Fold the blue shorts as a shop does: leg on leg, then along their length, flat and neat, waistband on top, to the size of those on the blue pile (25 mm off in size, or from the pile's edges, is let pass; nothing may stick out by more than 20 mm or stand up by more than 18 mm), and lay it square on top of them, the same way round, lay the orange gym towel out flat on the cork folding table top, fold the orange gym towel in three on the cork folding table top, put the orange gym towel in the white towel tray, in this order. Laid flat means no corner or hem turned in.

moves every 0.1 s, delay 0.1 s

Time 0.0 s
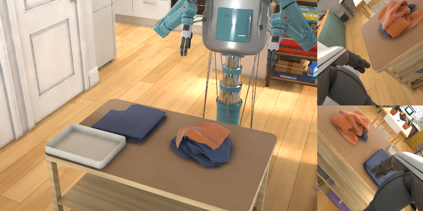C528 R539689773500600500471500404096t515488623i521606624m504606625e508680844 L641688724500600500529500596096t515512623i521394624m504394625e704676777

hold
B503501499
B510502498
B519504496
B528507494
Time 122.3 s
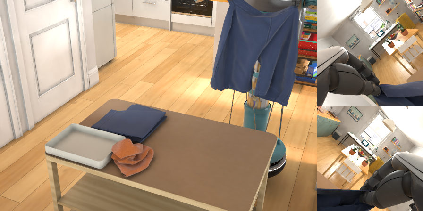C528 R584608721483591461462458418000t514540625i521551626m504551625e557620797 L650607692482590461537543582000t515456625i522442626m504446626e738596741

R500522499e502529492 L500523499e496535488
R500523500e502529492 L499523500e496534489
R499522500e501528493 L500522500e496532490
R500520500e501524493 L500519500e497528492
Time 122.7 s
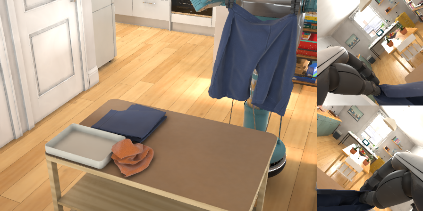C528 R584616721483591462462458418000t514540625i521551626m504551625e557629794 L650615692482590461537543582000t515456625i522442626m504446626e737607737

R500519500e501523493 L500519499e497527493
R500520500501500500500e501524492 L500521500e496528492
R500521500e501526492 L500521500501500500500e496530492
R500523500e501528492 L500523500e496531491
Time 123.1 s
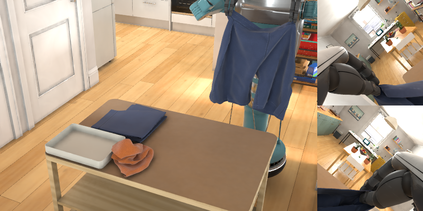C528 R584626721483591462462459417000t514540625i521551626m504551625e558643790 L650626692482590461537543582000t515456625i522442626m504446626e735623733

R500522500e500526493 L500522500e496529491
R500519500e500523493 L500519500e496526492
R500517500e500522492 L500518500e496525493
R500521500e500525491 L500521500e495528492
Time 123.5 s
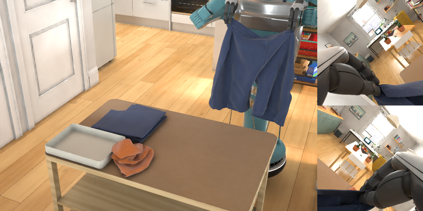C528 R584634721483591462462458418000t514540625i521551626m504551625e558651788 L650634692482591461537542583000t515456625i522442626m504446626e734632730

R500524500e500528491 L500523500e495531491
R500523500e500527491 L500523500e494532490
R500521500e497521494 L500522500e494530490
R500518501e493515497 L500519501e494526491
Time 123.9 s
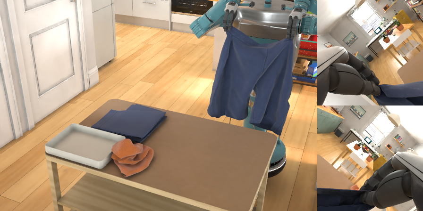C528 R584645721483591462462458417000t514540625i521551626m504551625e557665784 L650644691482591462537542583000t515456625i522442626m504446626e731648725

R500518501e491511498 L500518501e494526491
R500519501e490511498 L500519501e492529490
R500517501500500500500e491510498 L500518501e490529489
R501513501e493508498 L501512501e490525490
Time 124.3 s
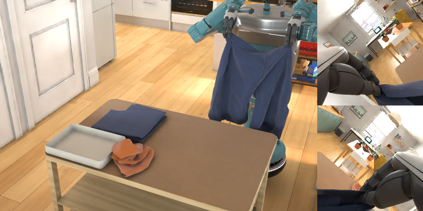C528 R584652721483591462462458418000t514540625i521551626m504551625e554668783 L650652692482591461537542583000t515456625i522442626m504446626e729657722

R501506502e495503499 L501506502499500500500e491518493
R501501502 Le494510496
L500500501
hold
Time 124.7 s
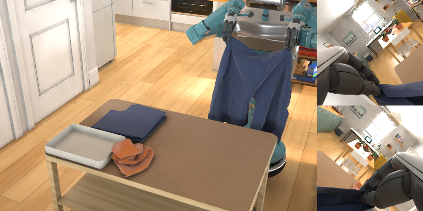C528 R584655721482591462462458418000t514540625i521551626m504551625e552670782 L650655692482590461537543582000t515456625i522442626m504446626e726665719

R500501500
hold
hold
hold
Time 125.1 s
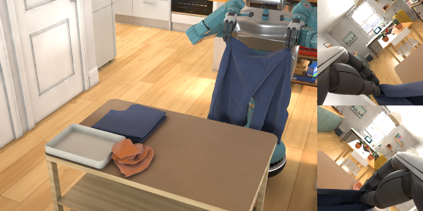C528 R584655721483591462462458418000t514540625i521551626m504551625e552670783 L650655692482590461537543582000t515456625i522442626m504446626e726665719

hold
hold
hold
hold
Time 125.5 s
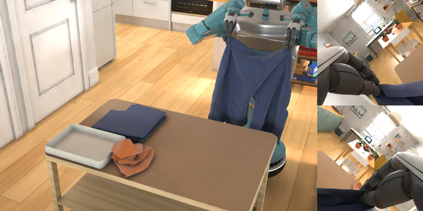C528 R584656721483591462462458418000t514540625i521551626m504551625e552670783 L650655692482590461537543582000t515456625i522442626m504446626e726665719

R500500500499500500500
hold
hold
hold
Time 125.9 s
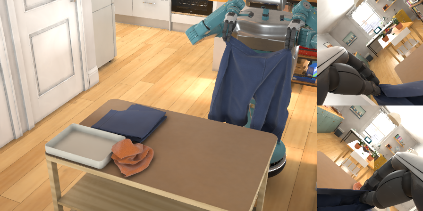C528 R584656721483590461462457418000t514540625i521551626m504551625e552670783 L650655692482590461537543582000t515456625i522442626m504446626e726665719

hold
hold
hold
hold
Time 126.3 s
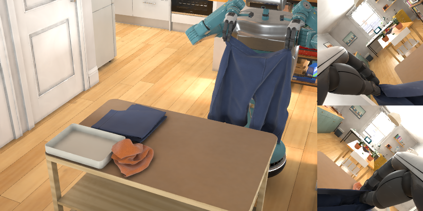C528 R584656721483591461462457418000t514540625i521551626m504551625e552670783 L650655692482590461537543582000t515456625i522442626m504446626e726665719

hold
R498505501501500500500 L499505501
R496511501e492502506 L498511500501500499500
R493517501502500499500e486503511 L496518499502500499500
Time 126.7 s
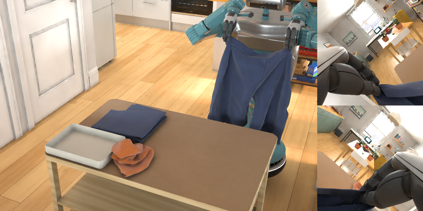C528 R584657722483591462462458418000t514540625i521551626m504551625e551671784 L650657693482590461537543582000t515456625i522442626m504446626e726667719

R490522502502500499500e484503514 L495523499503500499500
R488529502503500498500e480507518 L493529499503500499500
R486535502504500498500e478509521 L492535498503500498500
R485537501504500498500e482513519 L491538497504500498500
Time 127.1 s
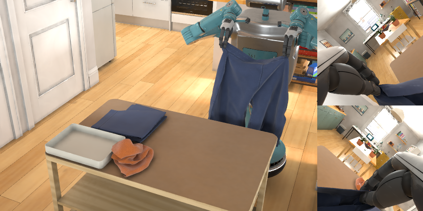C528 R580666722484592465461461417000t514540625i521551626m504551625e545673789 L648666692483592464538539584000t515456625i522442626m504446626e726670719

R486538500504500498500e486519516 L492538497504501498500
R487537499504500498500 L492538496504501498500
R487538498504500498500 L492539495504500498500
R487538498503500499500 L491538495504500498500
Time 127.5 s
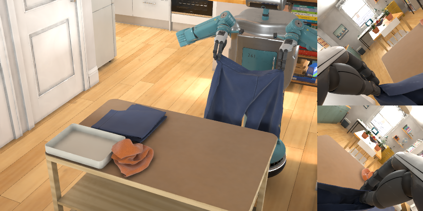C528 R574682722486594470460467415000t514540625i521551626m504551625e539680796 L644682691486594470540533586000t515456625i522442626m504446626e726678718

R488538498503500499500 L492538495504500498500
R489538497504500498500 L493538494504500498500
R489538496504500498500 L492539493504500498500
R489538495504500498500 L492539493505500498500
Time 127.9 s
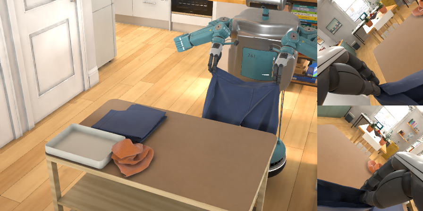C528 R569699722488596475459473413000t514540625i521551626m504551625e536689801 L641698689489596475540527587000t515456625i522442626m504446626e724686719

R489538494505500498500 L492539493505501498500
R490538492505500497500 L492538491505500498500e496513501
R491538491505500497500 L493538489505500498500e494511501
R490537490505500498500 L492536488505500498500e493512501
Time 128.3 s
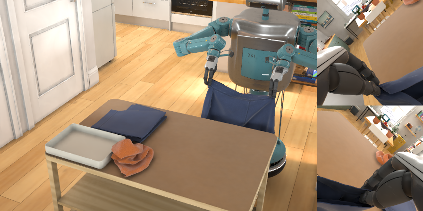C528 R565717719492598483458481411000t514540625i521551626m504551625e536698804 L637717685493598484541518589000t515456625i522442626m504446626e722694719

R491536489504500498500 L492536489504500498500e492513502
R492532489504500498500 L494532490504500498500
R493526491503500498500 L495526491503500499500
R495519493502500499500 L497519493502500499500
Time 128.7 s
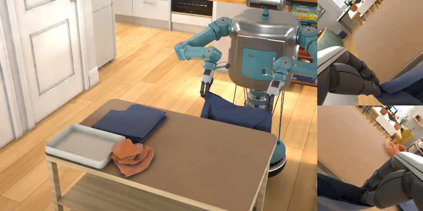C528 R561732714495599490457489410000t514540625i521551626m504551625e538703804 L634732681496599490542511590000t515456625i522442626m504446626e718699720

R497514495502499499500 L497514496501500499500
R499506498 L498507498
R500501500500500500500 L500502499500500500500
hold
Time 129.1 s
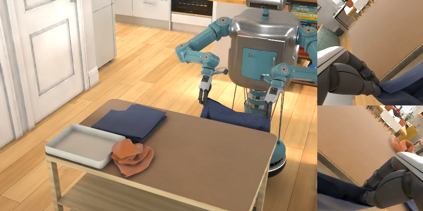C528 R560737713497600492458491410000t514540625i521551626m504551625e539704804 L633737679497600492542509590000t515456625i522442626m504446626e717700720

hold
L500499500
hold
hold
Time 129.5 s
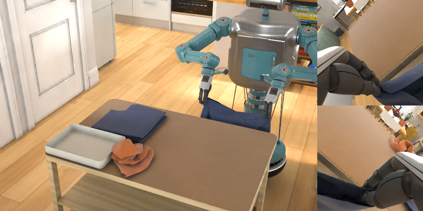C528 R560737713496600492458491410000t514540625i521551626m504551625e539704804 L633737679497600492542509590000t515456626i522442626m504446626e717700720

hold
B503500500
B511500500
B523500499
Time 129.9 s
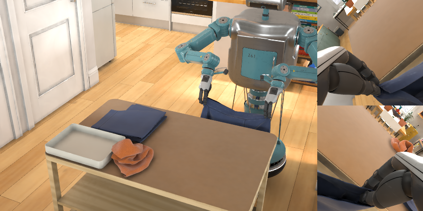C528 R560737712496600491458491410000t514540625i521551626m504551625e539704803 L633737679497600492542509590000t515456626i522442626m504446626e717700720

B536500499
B547500499
B555500499
B560500499
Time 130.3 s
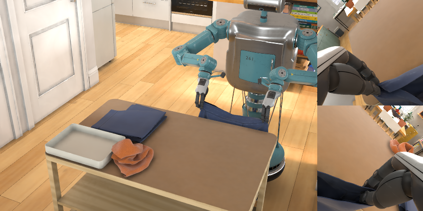C528 R552737697496600491458491410000t514540625i521551626m504551625e530704785 L625737663497600492542509590000t515456626i522442626m504446626e707700701

B562500499
B561500499
B558500499
B552500499
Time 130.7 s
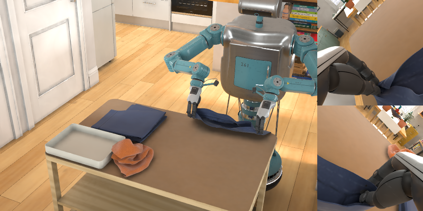C528 R542737675496600492457491410000t514540625i521551626m504551625e521704766 L614737641497600492543509590000t515457626i522442626m504446626e698700682

B543500499
B532500499
R500499501 B520500499
hold
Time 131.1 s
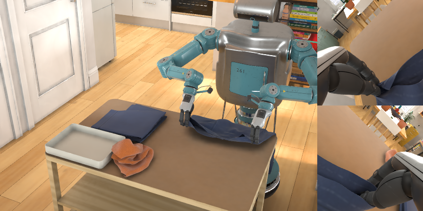C528 R532737656496600492457491410000t514540625i521551626m504551625e512704747 L605737622497600492543508590000t515457626i522442626m504446626e689700662

hold
hold
hold
hold
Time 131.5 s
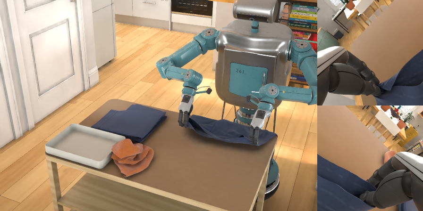C528 R532737656496600491457491410000t514540625i521551626m504551625e512704747 L605737622497600492543509590000t515456626i522442626m504446626e689700662

hold
hold
hold
hold
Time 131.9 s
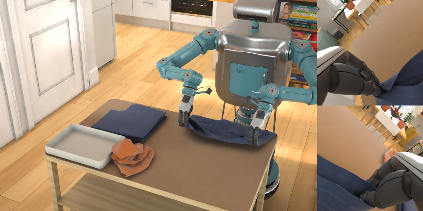C528 R532737656496600492457491410000t514540625i521551626m504551625e512704747 L605737622497600492543509590000t515456626i522442626m504446626e689700662

R500500500
hold
hold
hold
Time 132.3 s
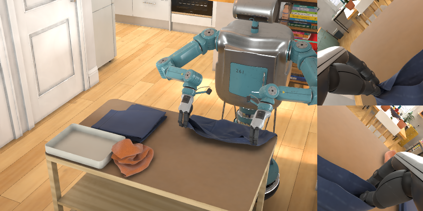C528 R532737656496600492457491410000t514540625i521551626m504551625e512704747 L605737622497600492543509590000t515456626i522442626m504446626e689700662

hold
hold
hold
hold
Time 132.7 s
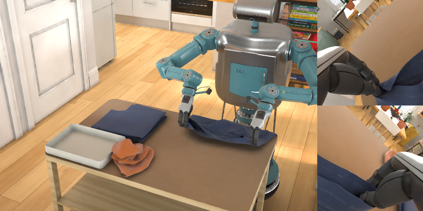C528 R532737656496600492457491410000t514540625i521551626m504551625e512704747 L605737622497600492543509590000t515456626i522442626m504446626e689700662

hold
hold
hold
hold
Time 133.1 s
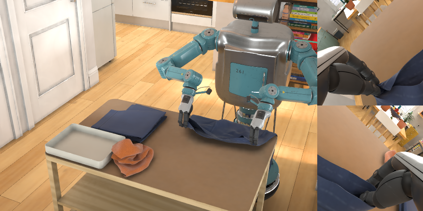C528 R532737656496600492457491410000t514540625i521551626m504551625e512704747 L605737622497600492543509590000t515456626i522442626m504446626e689700662

hold
hold
hold
hold
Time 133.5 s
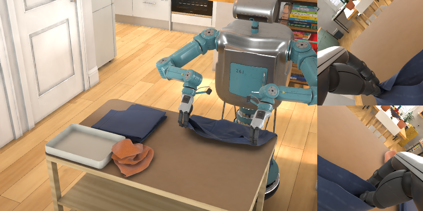C528 R532737656496600492457491410000t514540625i521551626m504551625e512704747 L605737622497600492543509590000t515456626i522442626m504446626e689700662

hold
hold
hold
hold
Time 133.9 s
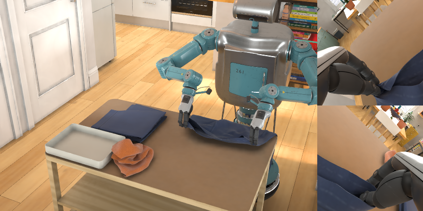C528 R532737656496600492457491410000t514540625i521551626m504551625e512704747 L605737622497600492543509590000t515456626i522442626m504446626e689700662

hold
hold
hold
hold
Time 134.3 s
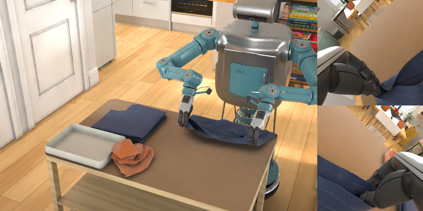C528 R532737656496600492457491410000t514540625i521551626m504551625e512704747 L605737622497600492543509590000t515456626i522442626m504446626e689700662

hold
hold
hold
hold
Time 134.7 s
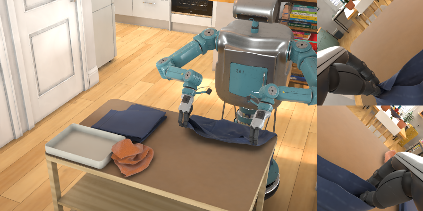C528 R532737656496600492457491410000t514540625i521551626m504551625e512704747 L605737622497600492543509590000t515456626i522442626m504446626e689700662

hold
hold
hold
hold
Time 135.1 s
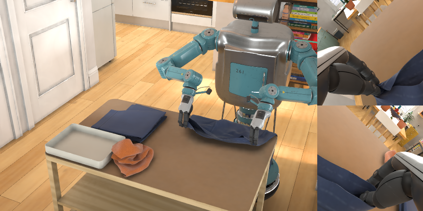C528 R532737656496600492457491410000t514540625i521551626m504551625e512704747 L605737622497600492543509590000t515456626i522442626m504446626e689700662

hold
hold
hold
hold
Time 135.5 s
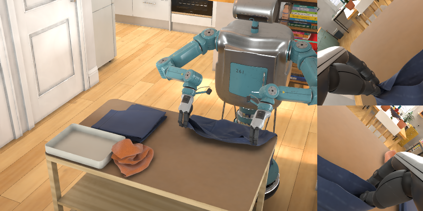C528 R532737656496600492457491410000t514540625i521551626m504551625e512704747 L605737622497600492543509590000t515456626i522442626m504446626e689700662

hold
hold
hold
hold
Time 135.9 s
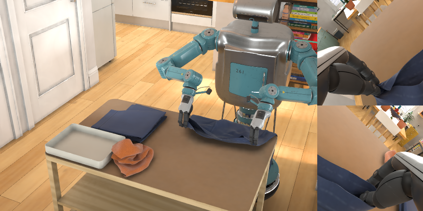C528 R532737656496600492457491410000t514540625i521551626m504551625e512704747 L605737622497600492543509590000t515456626i522442626m504446626e689700662

hold
hold
hold
hold
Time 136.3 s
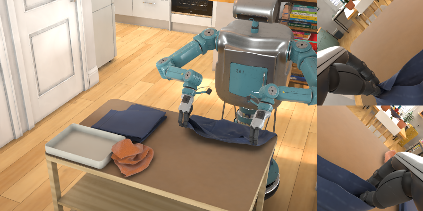C528 R532737656496600492457491410000t514540625i521551626m504551625e512704747 L605737622497600492543509590000t515456626i522442626m504446626e689700662

hold
hold
hold
hold
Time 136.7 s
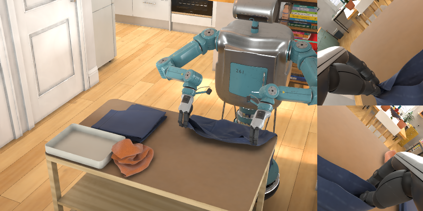C528 R532737656496600492457491410000t514540625i521551626m504551625e512704747 L605737622497600492543509590000t515456626i522442626m504446626e689700662

hold
hold
hold
hold
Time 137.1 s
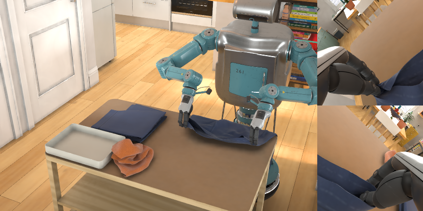C528 R532737656496600492457491410000t514540625i521551626m504551625e512704747 L605737622497600492543509590000t515456626i522442626m504446626e689700662

hold
hold
hold
hold
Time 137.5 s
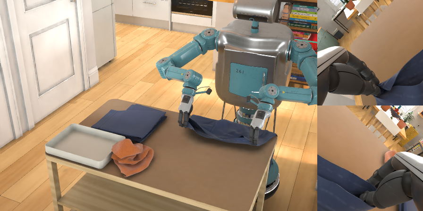C528 R532737656496600492457491410000t514540625i521551626m504551625e512704747 L605737622497600492543509590000t515456626i522442626m504446626e689700662

hold
hold
hold
hold
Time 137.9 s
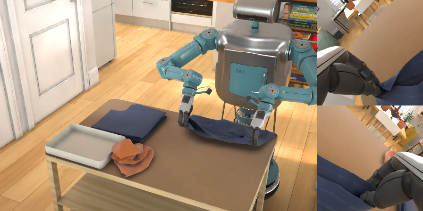C528 R532737656496600492457491410000t514540625i521551626m504551625e512704747 L605737622497600492543509590000t515456626i522442626m504446626e689700662

hold
hold
hold
hold
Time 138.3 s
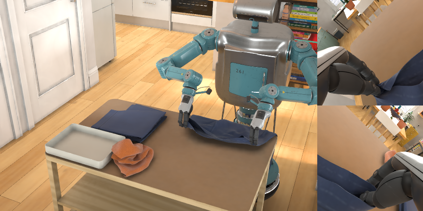C528 R532737656496600492457491410000t514540625i521551626m504551625e512704747 L605737622497600492543509590000t515456626i522442626m504446626e689700662

hold
hold
hold
hold
hold
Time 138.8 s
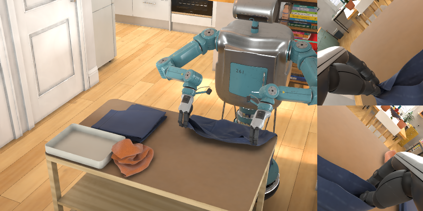C528 R532737656496600492457491410000t514540625i521551626m504551625e512704747 L605737622497600492543509590000t515456626i522442626m504446626e689700662

hold
hold
hold
hold
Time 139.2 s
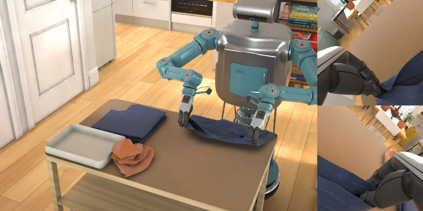C528 R532737656496600492457491410000t514540625i521551626m504551625e512704747 L605737622497600492543509590000t515456626i522442626m504446626e689700662

hold
B501499500
B509496500
B523490500
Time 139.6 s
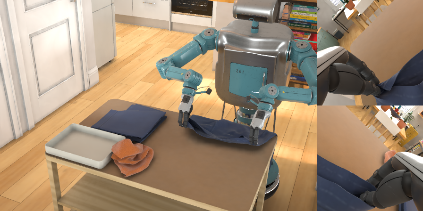C528 R531737656496600492457491410000t514540625i521551626m504551625e511704747 L604737621496600492543509590000t515456626i522442626m504446626e689700662

B536483501
B544480501
B544480500
B536483500
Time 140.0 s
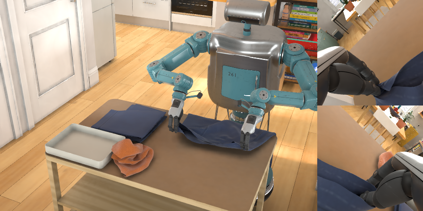C528 R518737644496600492457491410000t514540625i521551626m504551625e500704737 L591737610497600492543509590000t515456626i522442626m504446626e677700652

B524489501
B510497500
B510503500
B522508500
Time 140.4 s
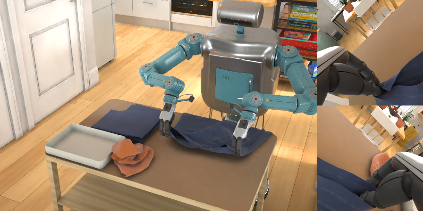C528 R510737637496600492457491410000t514540625i521551626m504551625e490704728 L583737603497600492543509590000t515456626i522442626m504446626e667700644

B537512500
L499503496 B547514499
B549515499
B544513499
